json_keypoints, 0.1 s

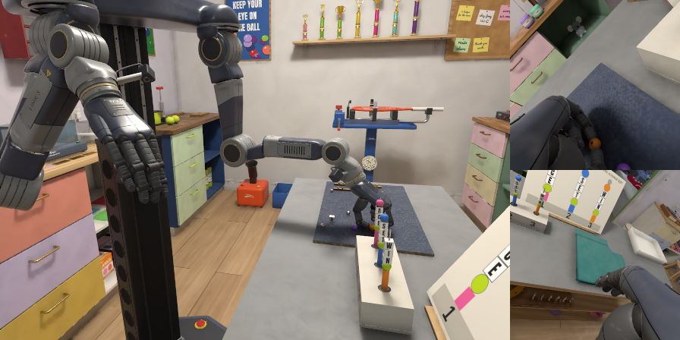R 355 -240 250, 0 0 -100, 100 0 0, 96, tips 15 -12 123, 21 106 124, 4 106 125, -13 107 122, -28 104 102. L 529 319 5, 0 0 -100, -97 -23 0, 3, tips 18 -33 106, 18 -59 109, 7 -44 69, -10 -41 61, -21 -40 55. Base. Camera 826 -493 412, -64 72 -28, 75 66 -2
{"right": {"points": [355.1, -239.8, 369.7, 296.9, -239.6, 249.8, 412.9, -239.8, 249.5], "thumb": [14.9, -12.0, 123.1], "index": [21.1, 105.6, 124.2], "middle": [4.0, 106.3, 125.3], "ring": [-12.5, 106.7, 121.6], "little": [-28.2, 104.3, 102.2]}, "left": {"points": [529.3, 319.0, 125.2, 518.3, 316.7, 5.2, 540.5, 322.1, 5.2], "thumb": [17.6, -33.2, 106.2], "index": [18.1, -58.6, 108.5], "middle": [6.7, -43.5, 68.8], "ring": [-9.7, -41.1, 61.3], "little": [-21.4, -40.2, 55.4]}, "base": [0.0, 0.0, 0.000]}

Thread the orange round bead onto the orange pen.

{"right": {"points": [355.2, -240.0, 369.7, 296.8, -239.7, 249.9, 412.8, -240.0, 249.5]}, "left": {"points": [530.3, 318.9, 139.6, 520.3, 316.8, 19.6, 540.3, 321.8, 19.6], "thumb": [17.5, -35.0, 105.1], "index": [18.2, -55.6, 106.4], "middle": [6.7, -44.3, 68.3], "ring": [-9.8, -41.1, 61.1], "little": [-20.6, -40.1, 54.7]}, "base": [0.1, 0.0, 0.000]}
